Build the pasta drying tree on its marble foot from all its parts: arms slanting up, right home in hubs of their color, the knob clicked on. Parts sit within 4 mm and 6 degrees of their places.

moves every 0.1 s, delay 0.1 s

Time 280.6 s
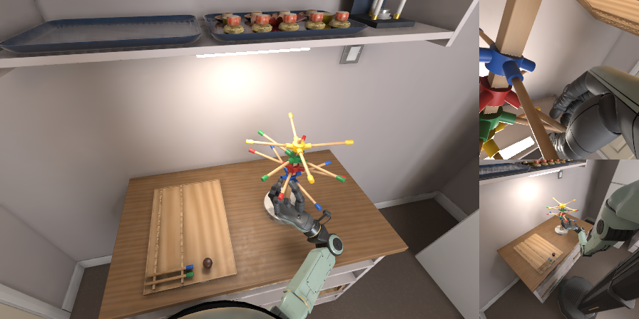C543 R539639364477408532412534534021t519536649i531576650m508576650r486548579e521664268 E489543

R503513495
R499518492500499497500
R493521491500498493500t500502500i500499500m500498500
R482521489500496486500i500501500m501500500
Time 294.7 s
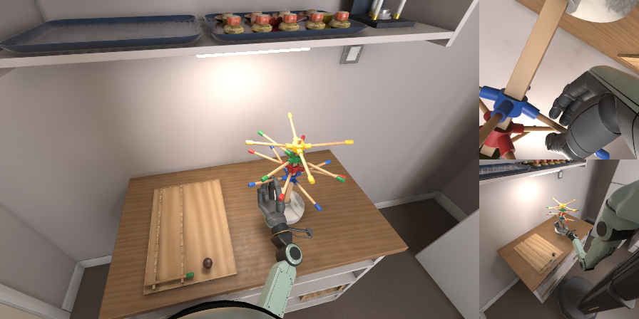C543 R531653381495420559463557574021t519536648i531576650m509576649r486548579e501671247 E489543

hold
R500502499
R500506495
R500511491500500499500
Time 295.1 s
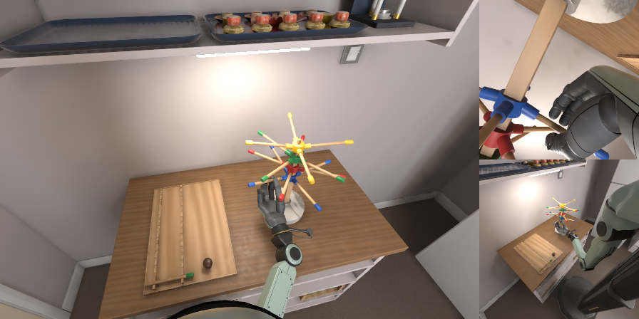C543 R531654380495420559463557574021t519536648i531576650m509576649r486548580e500671247 E489543

R497513487500499497500
R493513485500498494500t500501500i500499500m500499500
R486508484499497487500t500504500i500497500m500496500
R480502484498496481500i499499500m500499500
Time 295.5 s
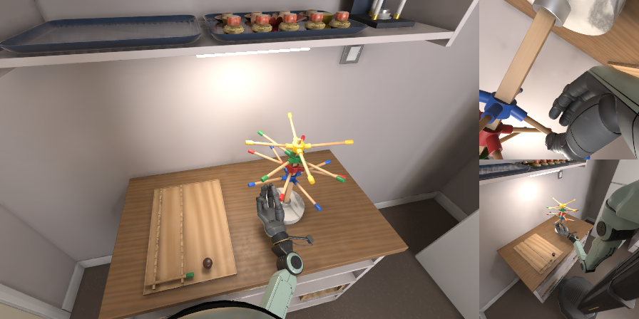C543 R529659374488421560466560573020t519536648i531575650m509576649r486548580e499671244 E489543

R475499485497496477500t501500500
R473499486496495474500t500499500m500501500
R473501486496494473500t501503499i500498500m500498500r500500499
R474503486497494473500t500501500i501500500m500499500r500500501
